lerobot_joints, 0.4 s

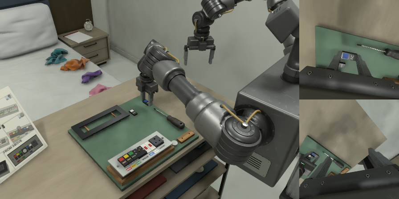R joints 137 19 -130 105 -58 37 -151, 511 -191 251, 0 1 -100, -62 -78 0, 110. L joints 101 -9 -124 51 -68 30 60, 633 32 70, 1 0 -100, -100 7 -1, 43. Torso joints 685. Base. Camera -124 779 848, 57 -58 -59, -71 -70 0
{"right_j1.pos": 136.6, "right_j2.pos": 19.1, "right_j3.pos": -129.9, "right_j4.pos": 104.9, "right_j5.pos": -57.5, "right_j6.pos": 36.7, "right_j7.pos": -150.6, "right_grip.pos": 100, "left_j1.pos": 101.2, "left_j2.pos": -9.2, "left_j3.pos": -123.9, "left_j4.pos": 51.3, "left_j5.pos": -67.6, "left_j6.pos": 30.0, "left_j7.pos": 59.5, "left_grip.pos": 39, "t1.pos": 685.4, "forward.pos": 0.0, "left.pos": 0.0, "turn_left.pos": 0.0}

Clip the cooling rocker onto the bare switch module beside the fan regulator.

{"right_j1.pos": 136.6, "right_j2.pos": 19.0, "right_j3.pos": -129.9, "right_j4.pos": 104.9, "right_j5.pos": -57.5, "right_j6.pos": 36.7, "right_j7.pos": -150.6, "right_grip.pos": 100, "left_j1.pos": 106.2, "left_j2.pos": 12.2, "left_j3.pos": -111.7, "left_j4.pos": 89.6, "left_j5.pos": -72.1, "left_j6.pos": 16.0, "left_j7.pos": 73.1, "left_grip.pos": 30, "t1.pos": 685.4, "forward.pos": -0.1, "left.pos": 0.0, "turn_left.pos": 0.0}
